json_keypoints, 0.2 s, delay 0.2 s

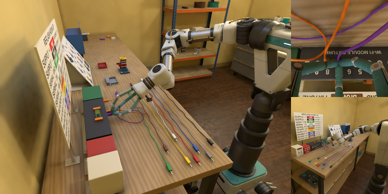R 754 -193 59, 82 0 -57, 29 86 42, 0, tips 0 -10 199, 7 1 199, -3 0 198. Base. Camera 836 505 567, -28 -80 -53, -94 33 0
{"arm": {"points": [654.8, -193.2, 126.6, 750.8, -202.0, 54.5, 756.6, -184.6, 62.9], "thumb": [0.0, -9.8, 198.7], "index": [6.9, 1.1, 198.7], "middle": [-2.7, 0.3, 198.5]}, "base": [0.0, 0.0, 0.000]}

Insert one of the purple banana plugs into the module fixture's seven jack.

{"arm": {"points": [647.9, -195.1, 136.9, 741.5, -212.9, 61.3, 752.9, -179.1, 77.8], "thumb": [0.0, -17.1, 199.5], "index": [13.6, 8.3, 199.3], "middle": [-13.6, 7.8, 199.1]}, "base": [0.2, 0.0, 0.000]}
